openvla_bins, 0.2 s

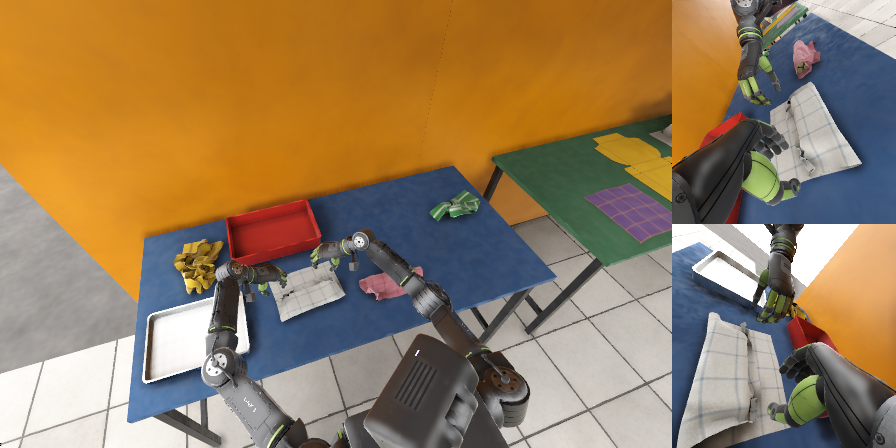R -46 165 1229, -20 64 74, -97 -23 -6, 45, tips 15 17 125, 21 77 125, 4 77 126, -13 78 122, -27 80 109. L -224 238 1172, 6 64 77, -83 46 -32, 46, tips 15 -17 124, 21 -77 125, 4 -77 125, -12 -77 122, -28 -80 109. Base. Camera 1909, -2 -67 -74

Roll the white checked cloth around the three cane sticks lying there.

139 130 126 128 131 131 122 128 128 128 128 128 128 128 128 128 128 128 128 128 128 128 138 129 128 128 130 130 121 128 128 128 128 128 128 128 128 128 128 128 128 128 128 128 134 131 131
